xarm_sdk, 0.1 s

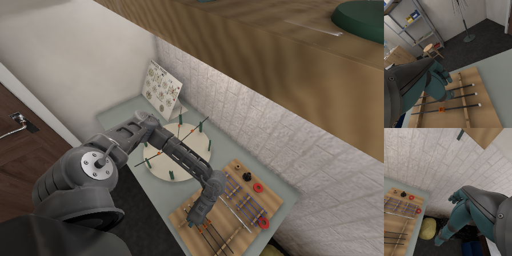R 361 -49 1301, 0 0 -100, 100 0 0, 96, tips 15 -12 123, 21 106 124, 4 106 125, -13 107 122. L 253 185 871, -2 3 -100, 85 53 0, 21, tips 15 -29 124, 24 -65 125, 7 -65 125, -10 -40 66. Base. Camera 190 70 1640, 25 58 -78, 92 -40 0
right.set_servo_cartesian([360.7, -49.1, 1300.8, -180.0, 0.1, 90.0])
right.set_gripper_position(850)
right.move_thumb(15.0, -12.1, 123.1)
right.move_index(21.1, 105.7, 124.2)
right.move_middle(4.0, 106.3, 125.3)
right.move_ring(-12.5, 106.7, 121.6)
left.set_servo_cartesian([253.3, 185.4, 871.4, -179.8, -2.4, 121.7])
left.set_gripper_position(189)
left.move_thumb(14.8, -28.6, 124.0)
left.move_index(23.5, -64.6, 125.1)
left.move_middle(6.6, -65.3, 124.9)
left.move_ring(-9.9, -40.3, 66.0)
base.move(0.0, 0.0, 0.0)

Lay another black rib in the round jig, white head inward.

right.set_servo_cartesian([360.8, -49.2, 1300.7, -180.0, 0.0, 90.0])
left.set_servo_cartesian([258.1, 129.7, 848.4, -180.0, -0.6, 110.7])
left.move_thumb(14.8, -28.7, 124.0)
left.move_index(23.6, -65.2, 125.2)
left.move_middle(6.6, -65.8, 125.0)
left.move_ring(-9.8, -40.4, 65.3)
base.move(0.0, -0.1, 0.0)
